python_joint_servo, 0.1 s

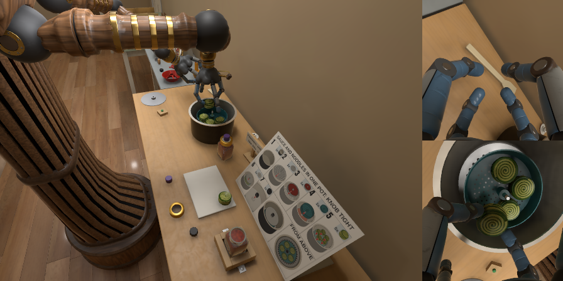R joints 12 91 -113 89 89 -75 -103, 659 21 171, 0 -15 -99, -100 0 0, 47, tips 0 -33 178, 133 0 168, 0 33 179, -133 0 168. L joints 67 77 -122 123 6 -64 -80, 697 321 169, 76 9 -64, 62 20 76, 46, tips 0 32 179, 33 0 179, 0 -33 178, -33 0 179. Torso joints 449. Base. Camera 309 -892 804, 27 67 -69, 94 -35 3
right.servo_j([0.211, 1.583, -1.976, 1.556, 1.551, -1.315, -1.795])
right.gripper.move(0.047)
right.move_thumb(0.000, -0.033, 0.178)
right.move_index(0.133, 0.000, 0.168)
right.move_middle(0.000, 0.033, 0.179)
right.move_ring(-0.133, 0.000, 0.168)
left.servo_j([1.172, 1.344, -2.137, 2.145, 0.108, -1.124, -1.393])
left.gripper.move(0.046)
left.move_thumb(0.000, 0.032, 0.179)
left.move_index(0.033, 0.000, 0.179)
left.move_middle(0.000, -0.033, 0.178)
left.move_ring(-0.033, 0.000, 0.179)
torso.move(0.449)
base.move(0.000, 0.000, 0.000)

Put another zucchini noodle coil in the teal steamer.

right.servo_j([0.204, 1.554, -1.986, 1.534, 1.530, -1.303, -1.797])
right.gripper.move(0.032)
right.move_thumb(0.000, -0.030, 0.177)
right.move_index(0.129, 0.000, 0.170)
right.move_middle(0.000, 0.028, 0.177)
right.move_ring(-0.130, 0.000, 0.169)
left.gripper.move(0.045)
left.move_ring(-0.032, 0.000, 0.179)
